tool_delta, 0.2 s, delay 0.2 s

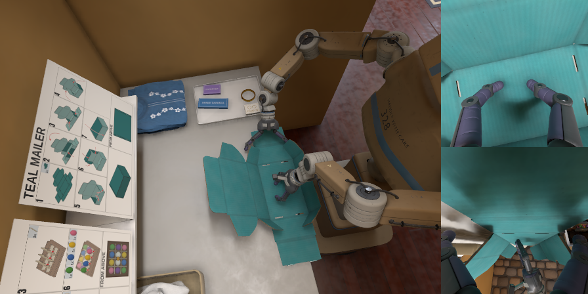R 118 1126 549, 0 68 -73, 100 0 0, 126, tips 0 -100 127, 0 102 129. L 139 1123 366, -39 92 1, 2 0 100, 41, tips 0 30 147, 0 -27 147. Base. Camera 1942, -8 89 46, 100 9 0

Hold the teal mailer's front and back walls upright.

R471515536476500477500t500499500i500500500 L492500513500498500527t500509502i500483503 B500500500
